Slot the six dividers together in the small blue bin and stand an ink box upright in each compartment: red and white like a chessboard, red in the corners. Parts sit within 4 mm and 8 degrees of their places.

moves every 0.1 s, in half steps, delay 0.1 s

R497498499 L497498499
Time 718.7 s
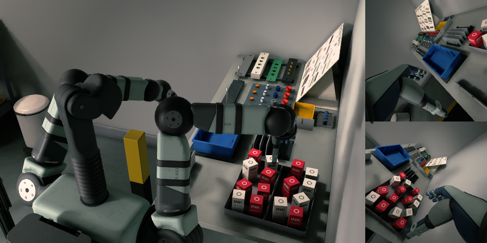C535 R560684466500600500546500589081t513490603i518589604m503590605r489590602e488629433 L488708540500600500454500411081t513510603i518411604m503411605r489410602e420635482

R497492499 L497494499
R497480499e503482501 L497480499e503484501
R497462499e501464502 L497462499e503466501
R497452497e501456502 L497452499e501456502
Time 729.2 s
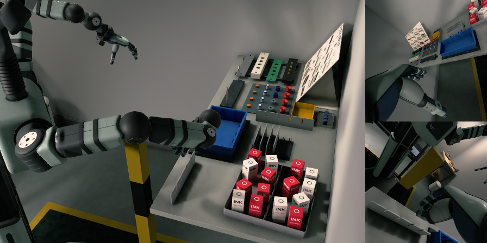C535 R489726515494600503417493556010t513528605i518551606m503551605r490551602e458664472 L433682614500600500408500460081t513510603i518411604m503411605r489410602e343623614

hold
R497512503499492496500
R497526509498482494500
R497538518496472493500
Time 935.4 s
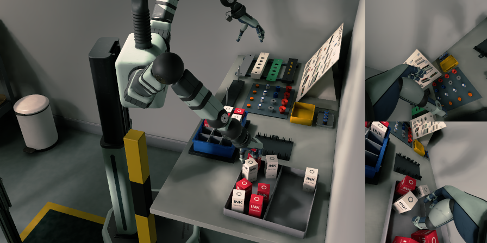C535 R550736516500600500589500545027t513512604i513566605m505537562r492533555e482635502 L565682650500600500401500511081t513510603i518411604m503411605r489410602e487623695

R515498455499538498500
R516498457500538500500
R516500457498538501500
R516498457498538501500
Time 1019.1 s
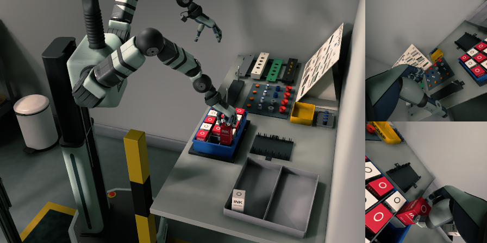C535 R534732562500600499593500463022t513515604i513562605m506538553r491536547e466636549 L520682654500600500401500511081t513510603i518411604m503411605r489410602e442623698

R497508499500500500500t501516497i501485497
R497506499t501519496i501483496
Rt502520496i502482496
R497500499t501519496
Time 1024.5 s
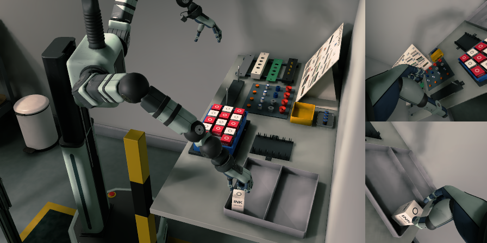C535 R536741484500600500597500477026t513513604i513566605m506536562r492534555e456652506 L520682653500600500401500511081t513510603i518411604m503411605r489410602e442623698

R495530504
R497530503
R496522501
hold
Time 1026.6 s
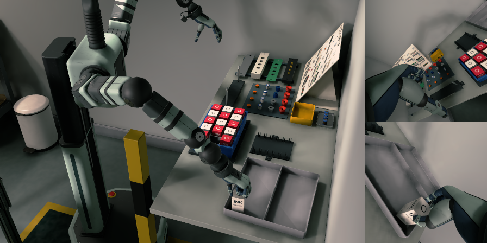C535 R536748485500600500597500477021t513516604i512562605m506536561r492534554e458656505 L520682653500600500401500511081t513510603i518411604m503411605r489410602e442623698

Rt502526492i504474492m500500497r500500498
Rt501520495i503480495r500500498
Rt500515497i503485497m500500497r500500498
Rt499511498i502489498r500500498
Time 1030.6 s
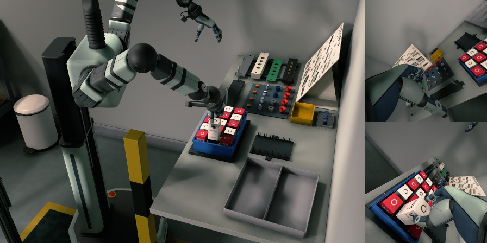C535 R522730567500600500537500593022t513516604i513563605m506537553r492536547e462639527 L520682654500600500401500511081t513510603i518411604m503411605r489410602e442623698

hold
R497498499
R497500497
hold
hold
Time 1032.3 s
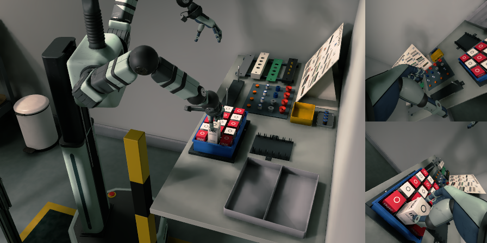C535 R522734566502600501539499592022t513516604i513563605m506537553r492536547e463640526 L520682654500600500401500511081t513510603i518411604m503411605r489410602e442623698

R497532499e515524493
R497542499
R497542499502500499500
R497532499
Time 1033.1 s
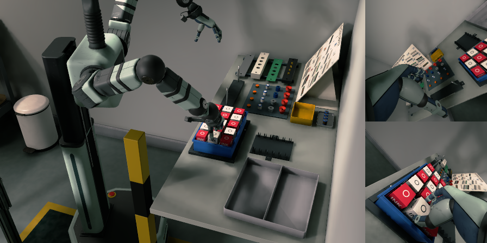C535 R522746565502600501539498592022t513516605i513563605m506537553r492536547e468648525 L520682653500600500401500511081t513510603i518411604m503411605r489410602e442623698

hold
hold
hold
hold
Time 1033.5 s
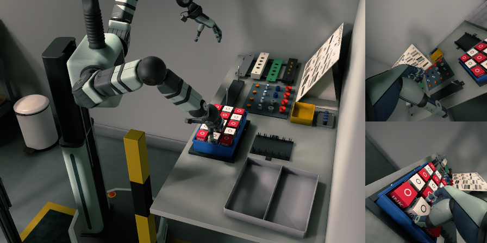C535 R522747566502600501539498592022t513516604i513563605m506537553r492536547e468649525 L520682653500600500401500511081t513510603i518411604m503411605r489410602e442623698

Rt499494500i500499500
Rt498486499i500499500
Rt498484499i500499500
hold
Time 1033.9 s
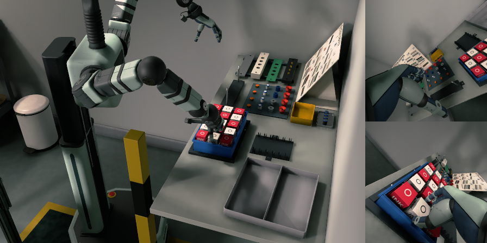C535 R522747566502600501539498592024t513513605i513563606m506537553r492536547e468649525 L520682654500600500401500511081t513510603i518411604m503411605r489410602e442623698

R497500499t500497500i500501500
Rt500504500
Rt501506501
hold
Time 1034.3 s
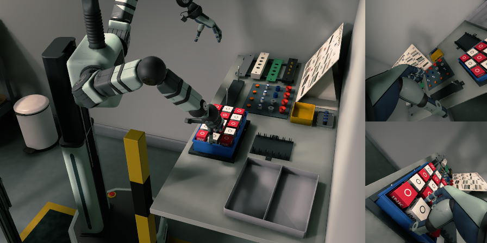C535 R522747566502600501539498592036t512502604i513563606m506537553r492536547e468649525 L520682654500600500401500511081t513510603i518411604m503411605r489410602e442623698

Rt500503500i500499500
Rt500502500
hold
hold
R497478499
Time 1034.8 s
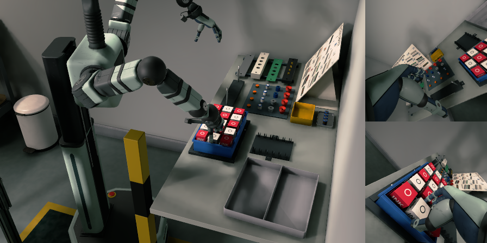C535 R522747565502600501539498592031t512507604i513563606m506537553r492536547e468649525 L520682654500600500401500511081t513510603i518411604m503411605r489410602e442623698

R496454499
R496430499
R492418502
R471420509
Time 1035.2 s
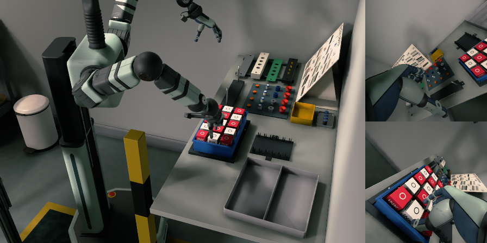C535 R522739565502600501539498592030t512507604i513563606m506537553r492536547e465643525 L520682653500600500401500511081t513510603i518411604m503411605r489410602e442623698

R447432517
R432452524t500501500
R428468525
R439480520
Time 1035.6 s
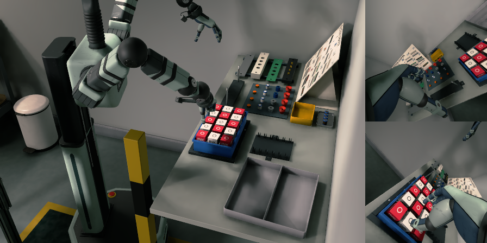C535 R513725569502600502539498592030t512507604i513563606m506537553r492536547e454632525 L520682654500600500401500511081t513510603i518411604m503411605r489410602e442623698

R458486513498500501500
R479494507
R492498502
hold
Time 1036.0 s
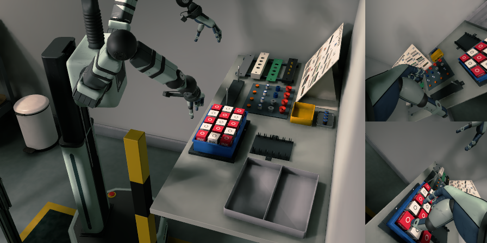C535 R503722573502600501539498592030t512508604i513563606m506537553r492536547e448627526 L520682654500600500401500511081t513510603i518411604m503411605r489410602e442623698

hold
hold
hold
hold
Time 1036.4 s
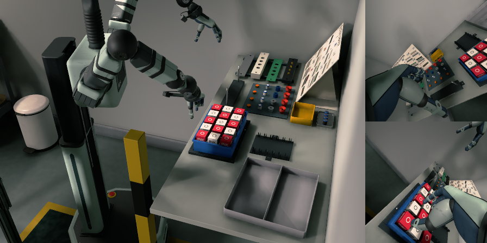C535 R504722573502600501539498592030t512508604i513563606m506537553r492536547e448627525 L520682653500600500401500511081t513510603i518411604m503411605r489410602e442623698

hold
hold
hold
hold
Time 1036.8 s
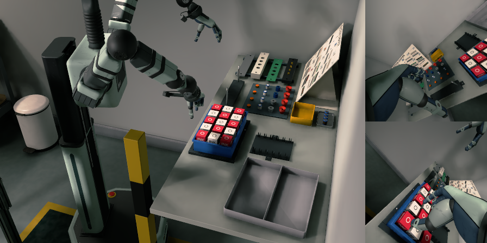C535 R504722573502600501539498592030t512508604i513563606m506537553r492536547e448627525 L520682654500600500401500511081t513510603i518411604m503411605r489410602e442623698

hold
hold
hold
hold
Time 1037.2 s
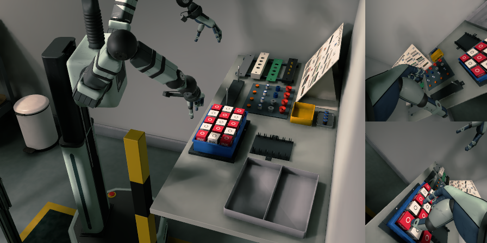C535 R504722573502600501539498592030t512508604i513563606m506537553r492536547e448627525 L520682654500600500401500511081t513510603i518411604m503411605r489410602e442623698

done
